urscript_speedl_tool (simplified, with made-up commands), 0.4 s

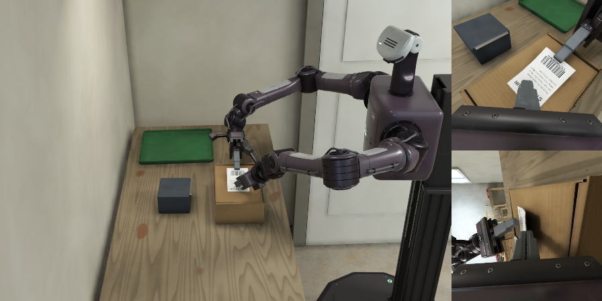R 29 1129 1789, 2 42 -91, -4 91 42, 0. L 34 1133 1692, -53 66 54, 71 0 70, 0. Base. Camera 1241, -1 51 86, 100 1 0

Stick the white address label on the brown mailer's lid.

right: speedl(in_tool([-0.001, -0.001, 0.000, 0.00, 0.00, 0.00]), a=5)
right: rq_move(254)
left: speedl(in_tool([-0.024, 0.001, 0.021, 0.00, 0.00, 0.00]), a=5)
left: rq_move(254)
set_base([0.000, 0.000, 0.000])
